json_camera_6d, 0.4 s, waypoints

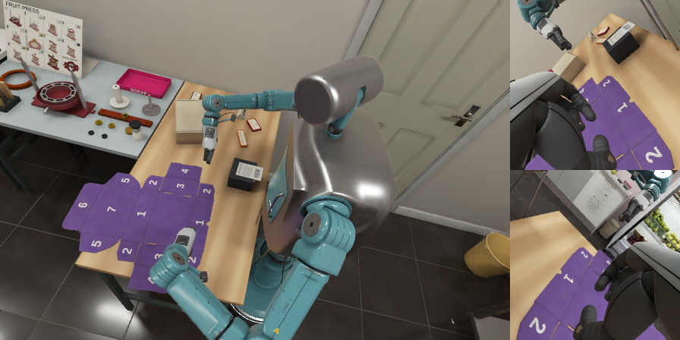R -183 -43 1137, -17 72 67, -5 68 -73, 13, tips 17 27 106, 17 67 108, 6 43 74. L -212 248 902, -16 50 85, -9 85 -51, 12, tips 17 -28 106, 18 -66 108, 6 -43 74. Base. Camera 1070, 16 -61 -77
{"right": {"position": [-0.183, -0.043, 1.137], "rotation": [0.985, 0.153, 0.080, -0.046, 0.678, -0.734], "gripper": 0.013, "thumb": [0.017, 0.027, 0.106], "index": [0.017, 0.067, 0.108], "middle": [0.006, 0.043, 0.074]}, "left": {"position": [-0.212, 0.248, 0.902], "rotation": [0.983, 0.160, 0.086, -0.093, 0.852, -0.515], "gripper": 0.012, "thumb": [0.017, -0.028, 0.106], "index": [0.018, -0.066, 0.108], "middle": [0.006, -0.043, 0.074]}, "base": [0.000, 0.000, 0.000]}

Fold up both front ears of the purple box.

{"right": {"position": [-0.198, 0.015, 1.211], "rotation": [0.985, 0.152, 0.080, -0.045, 0.678, -0.733], "gripper": 0.013, "thumb": [0.017, 0.027, 0.106], "index": [0.017, 0.067, 0.108], "middle": [0.006, 0.043, 0.075]}, "left": {"position": [-0.228, 0.305, 0.975], "rotation": [0.985, 0.155, 0.080, -0.093, 0.853, -0.514], "gripper": 0.013, "thumb": [0.017, -0.027, 0.106], "index": [0.018, -0.067, 0.108], "middle": [0.006, -0.043, 0.074]}, "base": [0.000, 0.000, 0.000]}
